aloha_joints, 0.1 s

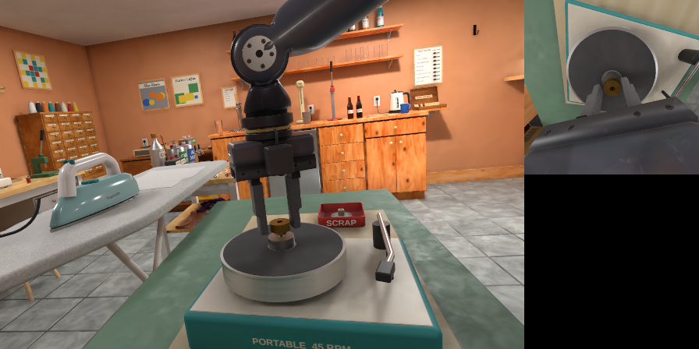R joints -28 53 65 -1 62 -106, 553 259 147, 1 -1 -100, -71 -70 0, 37. Torso joints 538. Base. Camera 350 627 303, 50 -84 -20, -86 -49 -12
[-0.486, 0.926, 1.136, -0.011, 1.078, -1.854, 0.34, 0.538, 0.000, 0.000, 0.000]

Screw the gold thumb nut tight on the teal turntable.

[-0.486, 0.927, 1.136, -0.012, 1.077, -2.124, 0.17, 0.538, 0.000, 0.000, 0.000]
